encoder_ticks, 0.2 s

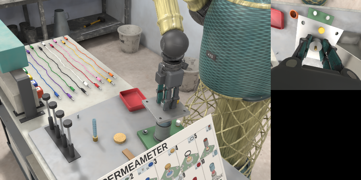R joints 140 1 52 113 -43 -49 79, 546 157 223, 0 0 -100, 6 100 0, 36. Torso joints 619. Base. Camera 1047 772 840, -41 -69 -59, -87 49 4
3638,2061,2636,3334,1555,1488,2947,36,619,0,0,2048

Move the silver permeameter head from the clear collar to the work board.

3651,2094,2645,3329,1562,1452,2926,28,619,0,0,2048
